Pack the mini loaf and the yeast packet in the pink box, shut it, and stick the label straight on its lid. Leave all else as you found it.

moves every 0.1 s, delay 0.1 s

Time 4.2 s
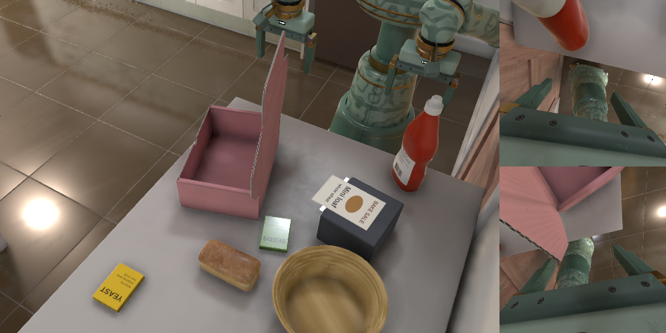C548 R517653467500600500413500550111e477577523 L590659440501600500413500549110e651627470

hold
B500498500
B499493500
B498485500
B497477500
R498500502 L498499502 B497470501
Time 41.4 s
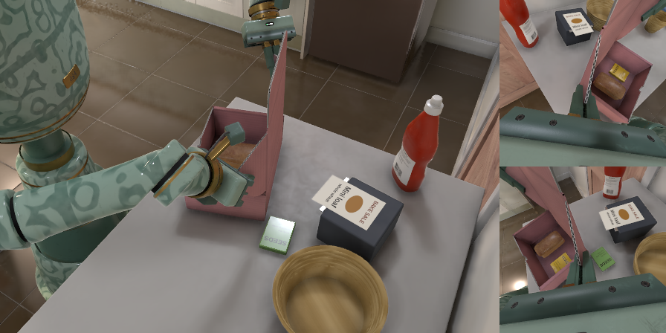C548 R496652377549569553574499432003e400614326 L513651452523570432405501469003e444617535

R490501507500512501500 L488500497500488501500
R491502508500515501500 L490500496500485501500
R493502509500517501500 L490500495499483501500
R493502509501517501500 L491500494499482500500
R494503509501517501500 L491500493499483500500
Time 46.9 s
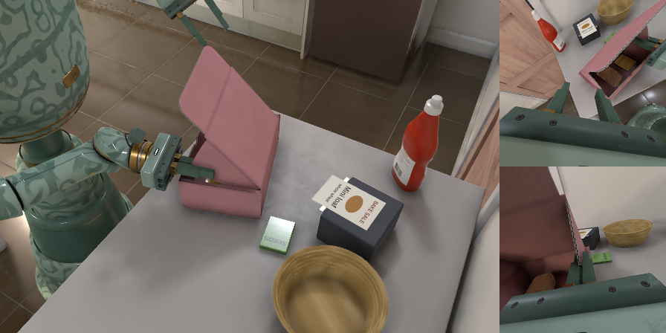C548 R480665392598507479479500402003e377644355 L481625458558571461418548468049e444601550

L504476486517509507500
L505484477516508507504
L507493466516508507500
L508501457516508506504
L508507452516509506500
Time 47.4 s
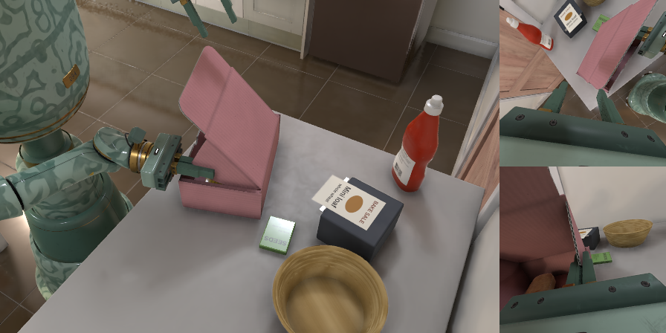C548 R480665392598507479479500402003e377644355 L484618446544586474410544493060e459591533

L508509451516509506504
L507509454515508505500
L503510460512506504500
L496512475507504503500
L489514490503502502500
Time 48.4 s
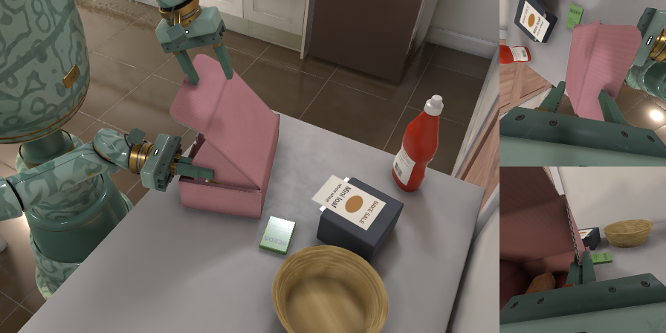C548 R480665392598506479479500402003e377644355 L480631423532595494407533517063e466588497

L493524502
L497524501
L501523501
L504520500
L506517499500500500497
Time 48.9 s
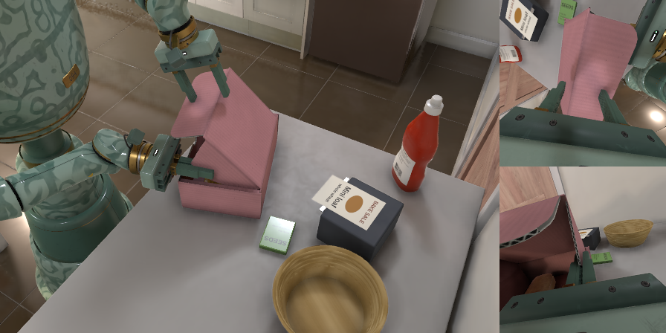C548 R480665392598506480480500402003e377644355 L479642423532595494407532517063e464596498

L506514499
L507512499500500500496
L508511499
L508511499500500500494
L508509499
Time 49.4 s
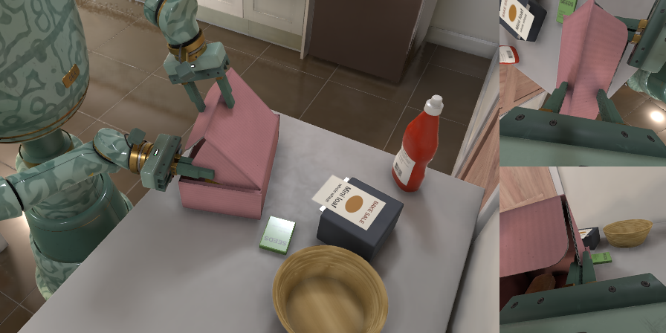C548 R480665392598506479479500402003e377644355 L483647422532595494407532517052e463600497

L508512499500500500489
L509511499
L507513499500500502495
L506511500
hold
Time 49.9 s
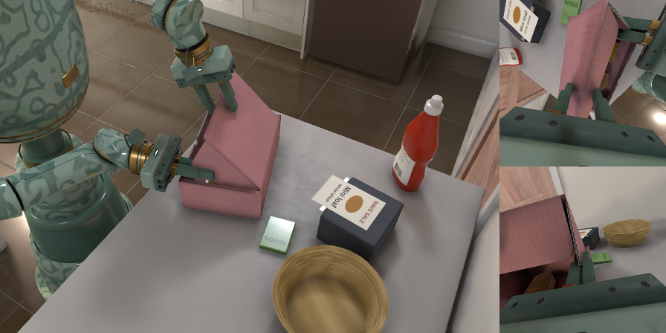C548 R480665392597506479479500402003e377644355 L486649421533594493407533518038e462601496

L502510501
hold
hold
hold
R500500501500500501510
R500500501500500501504
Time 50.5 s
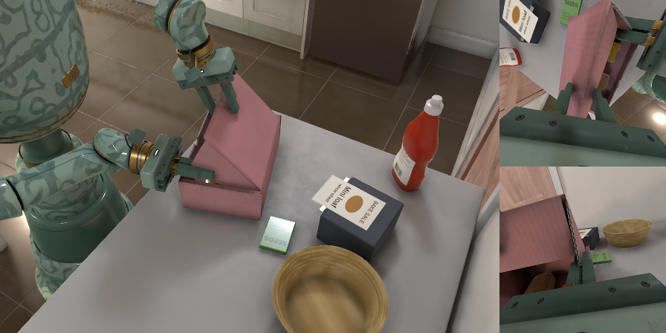C548 R480665392597506478478500402005e377644355 L486649421532594493407533518038e462601496

R500500501500500502509
hold
R493499500499497501504e498497490
R481497502496493501500e490493480
R472495502493491502503e484490474
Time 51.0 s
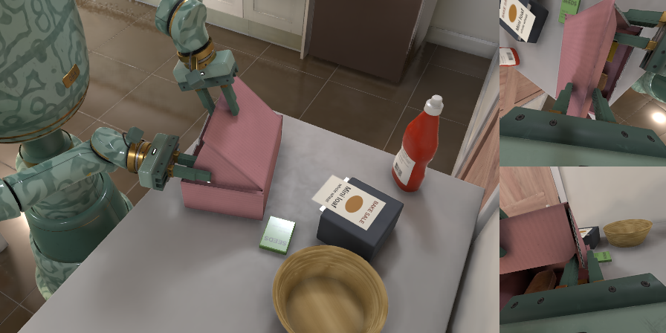C548 R478665392598507481481498402018e376643354 L486651421532595493407532518038e462602496

R468495501492490503500e482487472
R475491492493492502500 L499504501499499498500
R489484476495495501500 L495508502498499493500
R499485474498497500500 L494509502498500492500
R501491485
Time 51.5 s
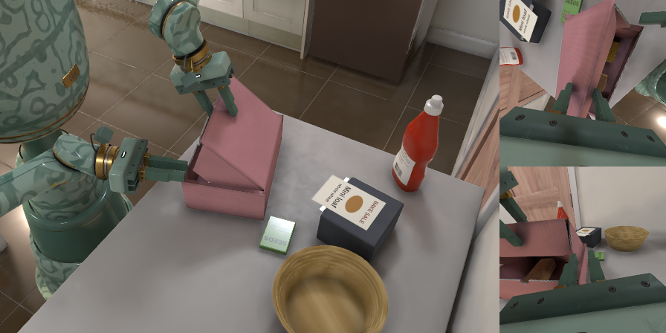C548 R467659385599510494495487401021e368634336 L485653422539592492410540517038e461604498

hold
L500501501
hold
R503495491 L498505501499500496500
R507486474499500501500 L493512502498500489500
R510481466497499502500e503476473 L490518503496500484500
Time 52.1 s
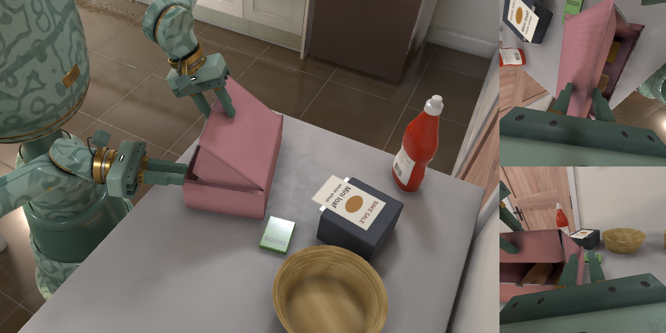C548 R468657382599510494495487401021e368630331 L484654422544589491412545516038e460607499

R512482471495498504500e507476475 L489520503495500482500
R515487483492498506504e512481483 L490520502496500483500
R517492495488497508500 L491518502497500486500
R518495503486496509503 L492514504498500494505
R518497506486496510500 L493508506501501506500
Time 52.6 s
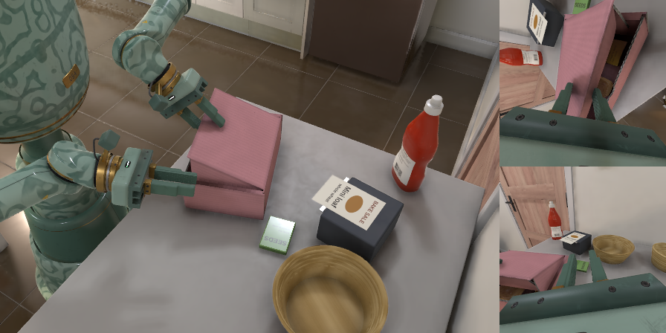C548 R476650372598519496502472404028e375622323 L480664423567573487428569513042e454616501

R519497507486495511503 L494503507504501514507
R519497507486495511500 L493501506505501516500
R519497507485495511500 L491501505504501516513
R518497507485496511500 L490501504503500515500
R517497507485496511505 L490503503503500513510
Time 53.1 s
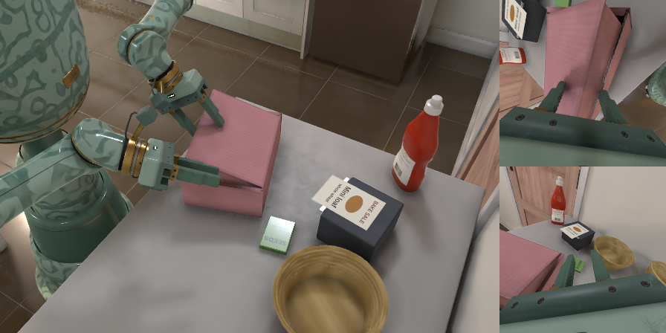C548 R485649375594535497515452414031e386619324 L476665426550586489416552517065e456613503

R517497506485495511500 L490506503503500510500
R518497506486495511503 L491510502502500507500
R518496506486496510500e531488508 L493515502
R518496507485496511503 L495518501500500502500
R517496506485495511500 L496517501
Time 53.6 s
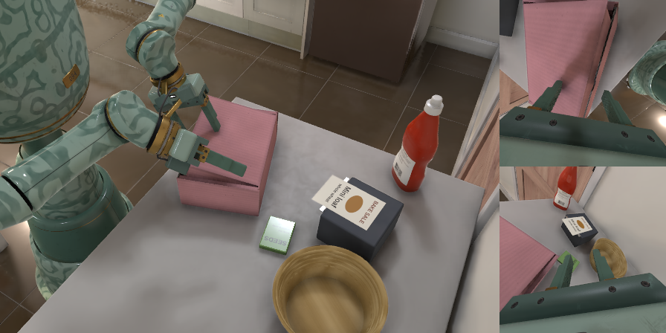C548 R495647378586551493532435431039e401614327 L472669427536593493409537519075e456614503

R517496506486495511503 L497515501
R517496506486496511500 L498514501
R517496506486496510500 L499512500
R518496506485495510500 L498508500
R518496504486495510505 L498503501
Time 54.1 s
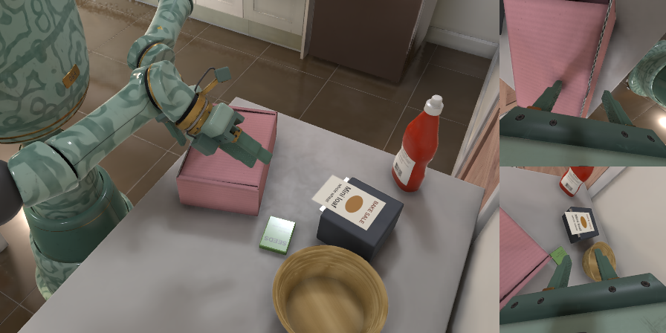C548 R505645382574565483553428455045e419607337 L471676427537593492409538519076e453617503

R517496504486496510500 L498492501
R513496504488497509500 L499478504
R508496504492498506500 L502463511
R504498502496499503500 L504464523
L507474538
